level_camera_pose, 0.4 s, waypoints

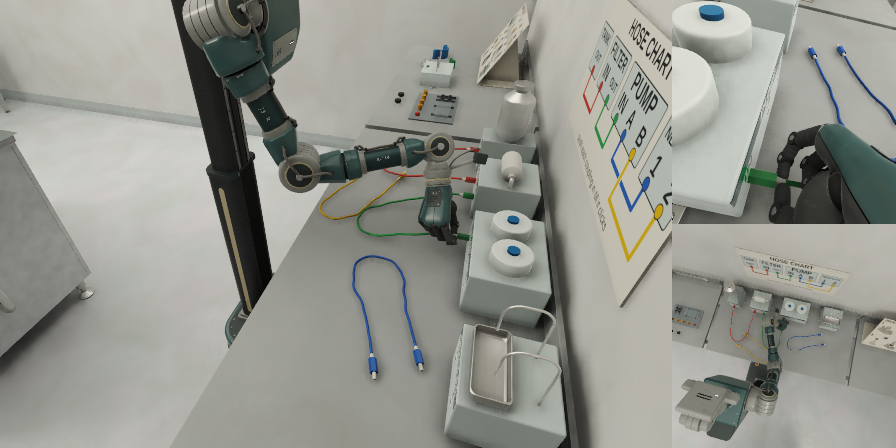R 272 651 721, 42 90 -4, -47 18 -87, 0, tips 18 38 106, 24 54 108, 6 46 62, -10 44 55, -22 42 51. Base. Camera 687, -1 64 77, 100 2 0
R568663430542590496453518413000t500500500i500500500m500500500r500500500l500500500 B500500500

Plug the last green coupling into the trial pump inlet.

R568662430543590496454518413005t499493500i494510499m500498508r500498507l501498506
